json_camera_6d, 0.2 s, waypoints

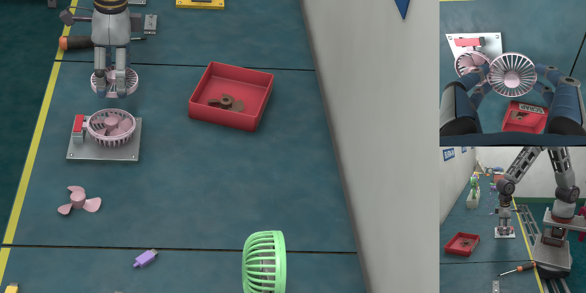R -200 -133 1292, -6 76 65, -3 -65 76, 74, tips 19 -46 147, 18 44 147, -18 45 146, -18 -47 147. Base. Camera 839, 6 -76 -65
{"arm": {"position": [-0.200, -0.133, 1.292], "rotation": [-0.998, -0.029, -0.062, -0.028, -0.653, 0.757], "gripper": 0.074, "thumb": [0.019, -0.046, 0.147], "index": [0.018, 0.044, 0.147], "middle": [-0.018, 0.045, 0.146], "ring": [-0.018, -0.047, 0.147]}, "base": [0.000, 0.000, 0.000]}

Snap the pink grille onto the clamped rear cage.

{"arm": {"position": [-0.199, -0.102, 1.256], "rotation": [-0.998, -0.030, -0.062, -0.027, -0.651, 0.759], "gripper": 0.060, "thumb": [0.018, -0.025, 0.144], "index": [0.018, 0.013, 0.141], "middle": [-0.018, 0.012, 0.140], "ring": [-0.018, -0.012, 0.140]}, "base": [0.000, 0.000, 0.000]}
